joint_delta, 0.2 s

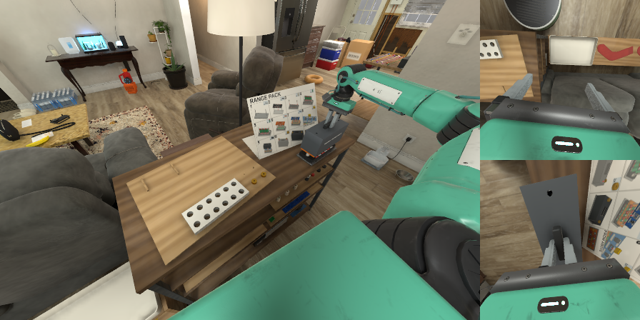R joints 114 81 -115 76 -87 90 -105, 514 -706 182, 0 -1 -100, 99 15 0, 15. L joints 151 69 -124 123 120 -100 50, 405 348 367, 0 0 -100, 0 100 0, 110. Torso joints 627. Base. Head -28 45. Camera 126 -39 601, 63 -33 -71, -46 -89 0

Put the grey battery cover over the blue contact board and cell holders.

R495500499500501494499491 E501500
